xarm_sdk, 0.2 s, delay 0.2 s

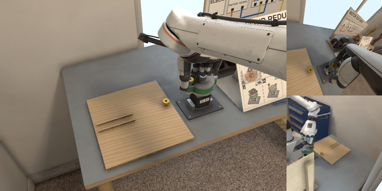R 562 -110 122, 2 0 -100, 41 -91 1, 10, tips 23 45 155, 25 87 157, 9 64 90, -15 61 80, -32 59 73. Camera 107 315 635, 65 -35 -67, -53 -85 -7
arm.set_servo_cartesian([562.3, -109.7, 122.5, 179.5, -0.8, 24.3])
arm.set_gripper_position(60)
arm.move_thumb(23.3, 44.7, 154.6)
arm.move_index(24.9, 87.3, 156.6)
arm.move_middle(9.0, 63.9, 89.6)
arm.move_ring(-14.5, 60.6, 79.8)
arm.move_little(-31.7, 59.4, 72.8)

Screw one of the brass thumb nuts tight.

arm.set_servo_cartesian([564.3, -110.7, 122.6, 179.5, -0.1, 49.2])
arm.set_gripper_position(87)
arm.move_thumb(24.1, 41.4, 154.7)
arm.move_index(24.9, 90.1, 156.5)
arm.move_middle(9.0, 64.0, 88.4)
arm.move_ring(-14.1, 59.7, 79.5)
arm.move_little(-31.6, 59.3, 71.7)
